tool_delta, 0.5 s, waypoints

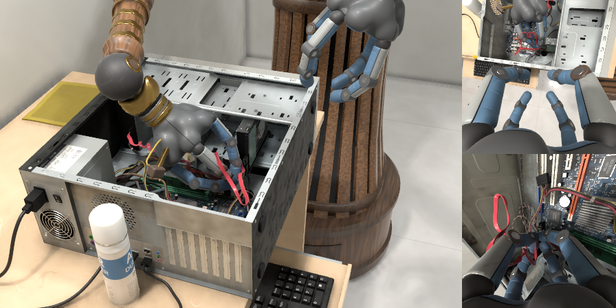R -24 658 799, 64 77 -6, -33 34 88, 3, tips 0 -11 178, 11 -2 178, -2 12 179, -11 2 178. L 146 451 803, -44 90 -2, -48 -21 85, 56, tips 0 38 179, 38 0 179, 0 -38 179, -37 0 179. Camera 719, -2 60 80, 100 3 0

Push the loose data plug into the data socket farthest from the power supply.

R502502503500500500497t500523484i467502474m502465474r534499474 L493501496500502500500t500500500i500500500m500500500r500500500
